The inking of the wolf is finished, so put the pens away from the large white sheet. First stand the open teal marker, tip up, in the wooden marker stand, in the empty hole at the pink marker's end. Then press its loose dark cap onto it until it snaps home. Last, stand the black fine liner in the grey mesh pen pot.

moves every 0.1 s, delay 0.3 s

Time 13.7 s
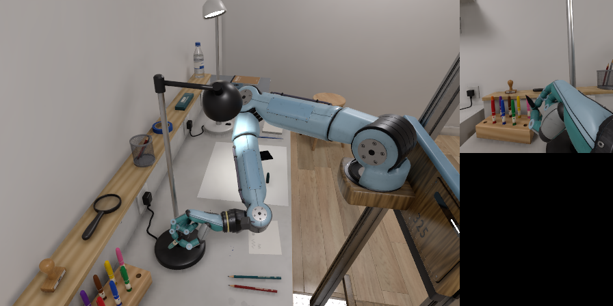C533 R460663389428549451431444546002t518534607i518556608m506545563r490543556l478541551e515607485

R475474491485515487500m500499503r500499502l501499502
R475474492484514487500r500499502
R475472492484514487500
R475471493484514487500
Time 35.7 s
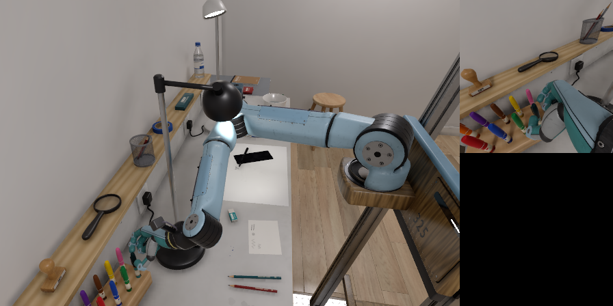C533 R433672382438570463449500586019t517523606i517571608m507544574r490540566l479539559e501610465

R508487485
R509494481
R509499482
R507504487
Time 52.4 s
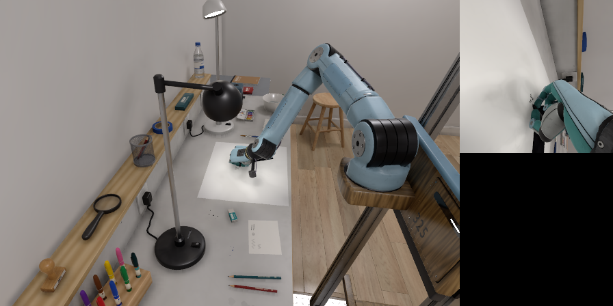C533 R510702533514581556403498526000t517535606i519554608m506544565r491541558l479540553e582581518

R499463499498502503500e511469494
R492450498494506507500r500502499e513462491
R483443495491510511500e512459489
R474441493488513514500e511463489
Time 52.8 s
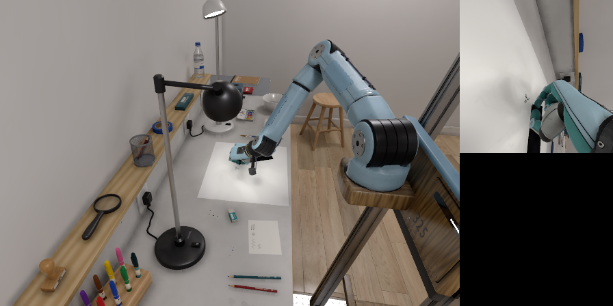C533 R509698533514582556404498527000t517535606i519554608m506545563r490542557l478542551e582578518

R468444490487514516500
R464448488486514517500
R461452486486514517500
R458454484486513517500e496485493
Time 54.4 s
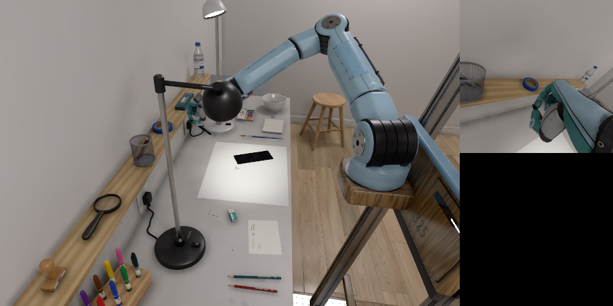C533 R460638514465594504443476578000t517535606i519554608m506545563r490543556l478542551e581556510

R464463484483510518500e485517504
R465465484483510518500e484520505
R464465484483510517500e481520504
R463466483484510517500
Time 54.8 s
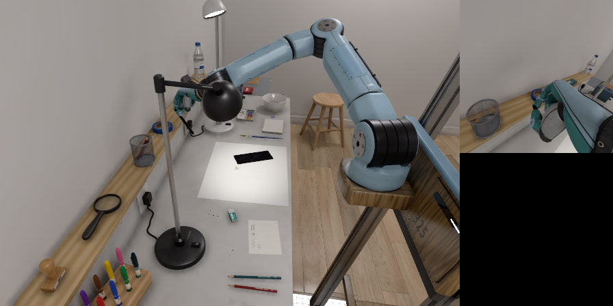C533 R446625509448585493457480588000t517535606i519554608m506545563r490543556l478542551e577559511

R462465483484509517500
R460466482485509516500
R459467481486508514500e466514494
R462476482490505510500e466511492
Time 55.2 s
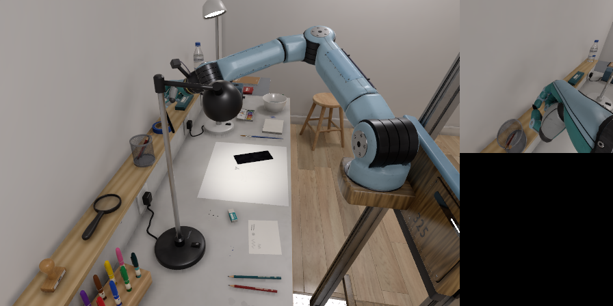C533 R434614504432571485470491595000t517535606i519554608m506545563r490543556l478542551e571565512

R469485486e471508492
R480492490
Rt502506497
hold
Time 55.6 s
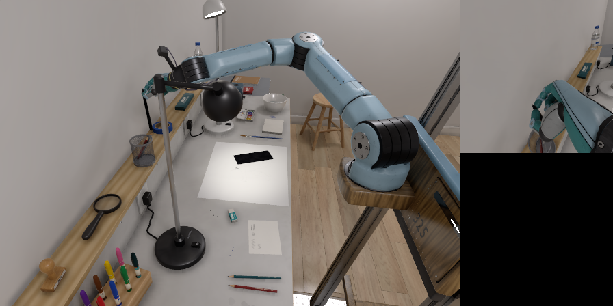C533 R421604498421559482478501597000t517535606i519554608m506545563r490543556l478542551e561569510

hold
hold
hold
hold
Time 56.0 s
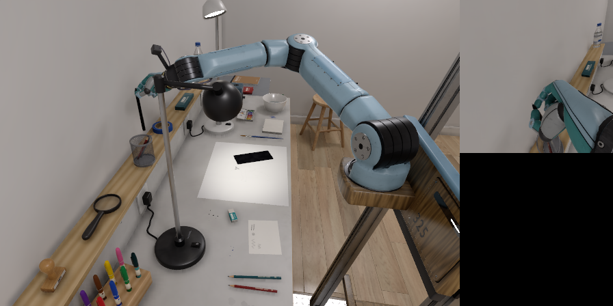C533 R417603497420557481478502598000t518535606i519554608m506545563r490543556l478542551e556570509

hold
R502499499
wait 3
R501507499502501502500
R501517499503501503500
R501528499502501504500
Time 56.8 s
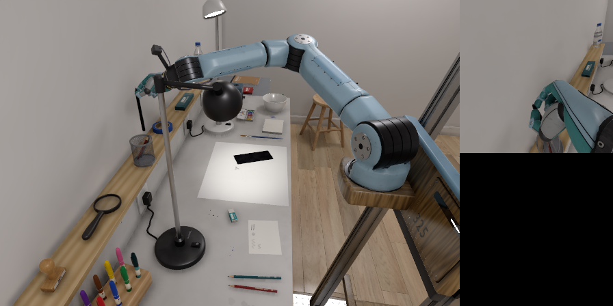C533 R417603497420557481478501598000t518535606i519554608m506545563r490543556l478542551e556571509

R501534500e499528507
R502540500e499531507
R502542501499500501500e500533507
R502542501498500501500e500532506
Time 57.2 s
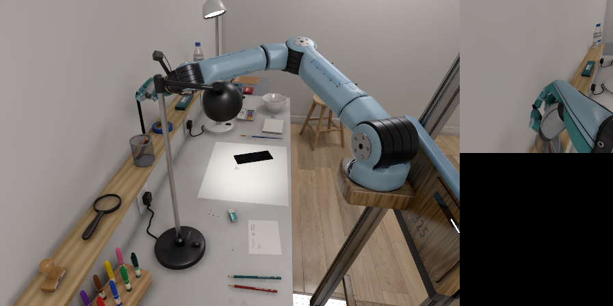C533 R417608497419556483479499598000t518535606i519554608m506545563r490543556l478542551e556574510

R502541501e500531505
R502535500e499528504
R501529500499500500500
R501521500499500500500
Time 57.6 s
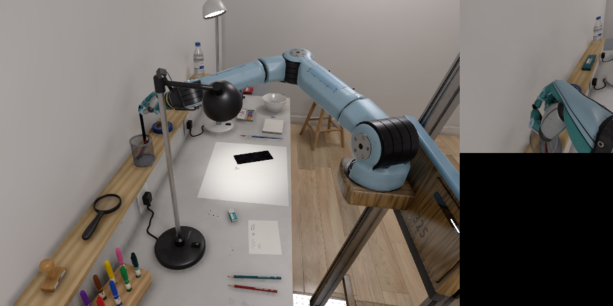C533 R417621497418554483479499598000t518535606i519554608m506545563r490543556l478542551e555584512

R501514499
R501508499
hold
hold
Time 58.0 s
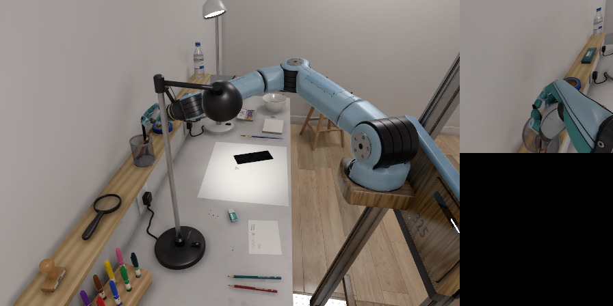C533 R417632498418554482479501598000t518535606i519554608m506545563r490543556l478542551e555591513

hold
Rt500505498i500496498
Rt500502499i500499499
Rt500499500i500501500
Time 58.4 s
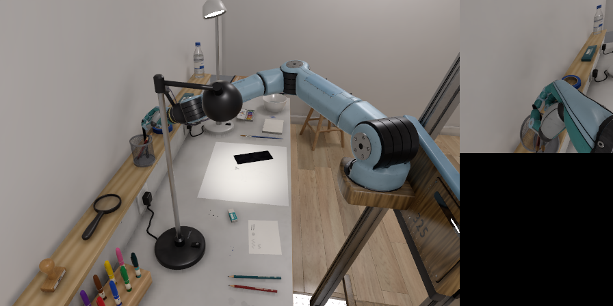C533 R417634498418554482479501598000t518535606i519554608m506545563r490543556l478542551e555593513

hold
Rt500498500i500501500
Ri500501500
Rt500497500i500503500
Rt500494501i499508500m500499503r500498502l500499502
Rt499491500i499512500m500499507r500499504l501497503
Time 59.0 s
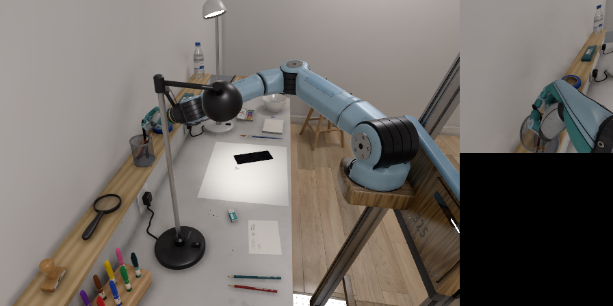C533 R417634498418554482479501598001t518533606i519555608m506545563r490543556l478542551e555593513

Ri499510500m500498507r500497504l501498505
Rt499498500i499505500m500500506r500499505
Rm500500505r500500504
R503497499t500502500r500500504l500500502
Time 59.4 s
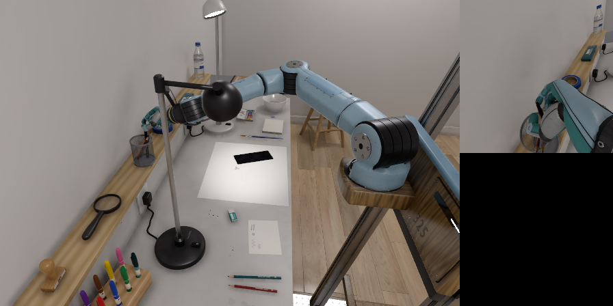C533 R417634498418554482479501598014t518526606i518565608m506543568r490542559l479539554e555593513

R512490501t500501500r500500502
R523481504r500500502l500500502
R536470507r500500502e536479510
R546462509
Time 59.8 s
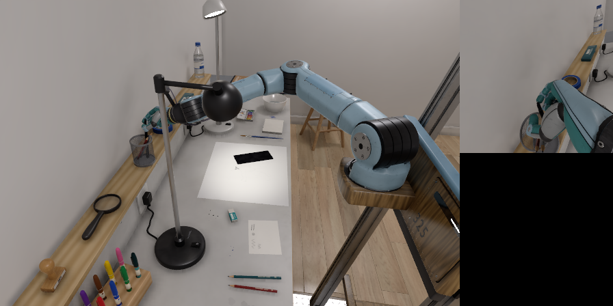C533 R418634498418554482479501598015t517525606i517568608m506543574r490541564l479539557e555593513

R551460510
R552461510
R545468508e549475505
R536476506
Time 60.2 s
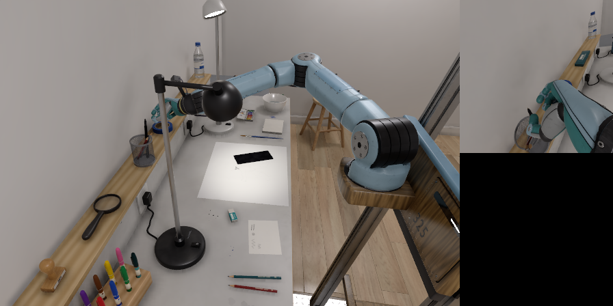C533 R429625501417554482479501598014t517526606i517568608m506543574r490540566l478539559e564587516

R523485503
hold
Rl500500501
hold
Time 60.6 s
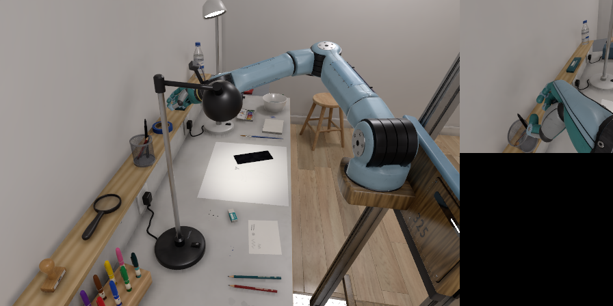C533 R442615503418554482479501598014t517526606i517568608m506543574r490540566l478539559e580578517

hold
hold
hold
hold
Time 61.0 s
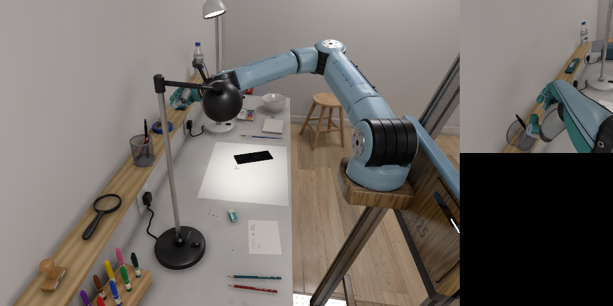C533 R444614504418554482479501598014t517526606i517568608m506543574r490541566l478539560e583577517

hold
hold
hold
hold
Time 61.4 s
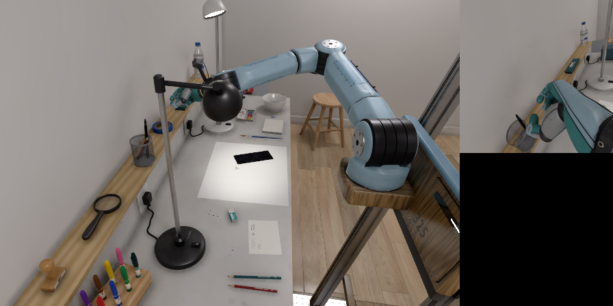C533 R444614504418554482479501598014t517526606i517568608m506543574r490541566l478539560e583577517

hold
hold
hold
hold
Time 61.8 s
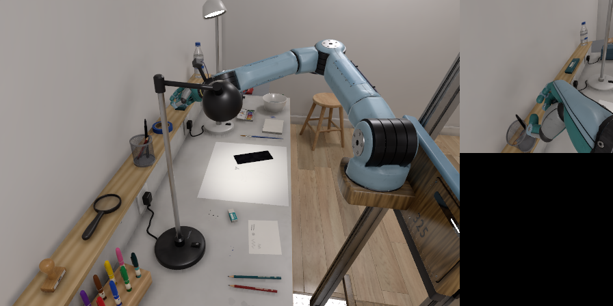C533 R444614504418554482479501598014t517526606i517568608m506543574r490541566l478539560e583577517

done
